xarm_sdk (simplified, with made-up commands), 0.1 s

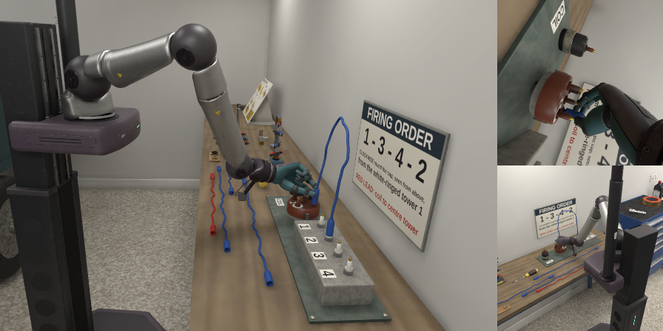R 685 29 910, 87 -32 -37, 36 93 5, 7, tips 12 36 123, 23 57 125, 5 60 125, -10 43 56, -22 42 51. Base. Camera 525 -989 1329, -3 95 -32, 100 5 5
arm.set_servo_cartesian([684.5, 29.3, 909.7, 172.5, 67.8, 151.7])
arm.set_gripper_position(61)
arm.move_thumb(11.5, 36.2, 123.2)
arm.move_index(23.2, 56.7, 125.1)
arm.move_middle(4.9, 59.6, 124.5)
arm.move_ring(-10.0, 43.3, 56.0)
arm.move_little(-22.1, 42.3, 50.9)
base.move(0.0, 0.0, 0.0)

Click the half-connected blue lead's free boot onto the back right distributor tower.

arm.set_servo_cartesian([681.3, 19.5, 896.4, 175.4, 66.8, 154.0])
arm.set_gripper_position(0)
arm.move_thumb(23.4, 84.6, 89.7)
arm.move_index(18.2, 30.1, 110.4)
arm.move_middle(4.3, 34.6, 109.4)
arm.move_ring(-10.1, 43.5, 55.9)
arm.move_little(-21.7, 42.3, 50.8)
base.move(0.1, 0.1, 0.0)
